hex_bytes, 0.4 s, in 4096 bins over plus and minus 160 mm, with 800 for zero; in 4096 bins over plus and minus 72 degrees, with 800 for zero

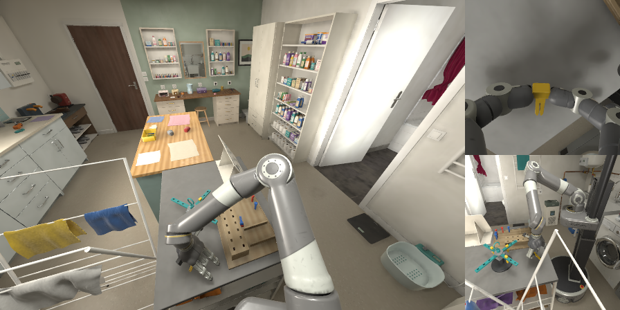R -170 816 307, 7 99 8, 88 -3 -47, 15, tips 0 -22 158, 30 97 175, 0 17 160, -30 98 175. Base. Camera 1738, 0 58 81, 100 0 0

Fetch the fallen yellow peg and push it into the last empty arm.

8117F37AB81EA187B8FFA80080D8008007F48028008008008007F0805800800800
